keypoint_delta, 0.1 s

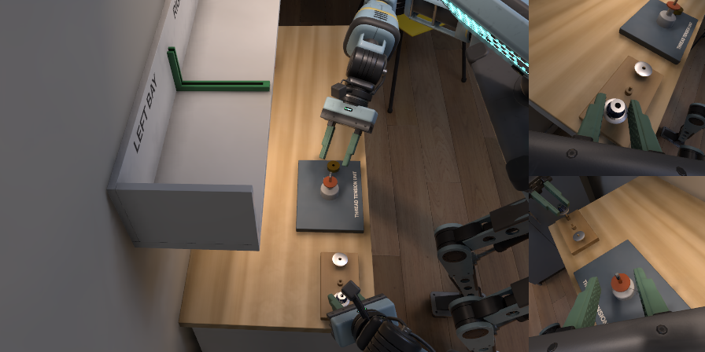R 102 902 756, -35 63 -70, -89 1 45, 43. L 93 961 451, -27 62 74, 94 1 33, 28. Base. Camera 1020, -5 78 62, 100 6 0

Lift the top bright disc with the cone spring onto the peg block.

R500500500500500500500500500 L500500500495500498505500502
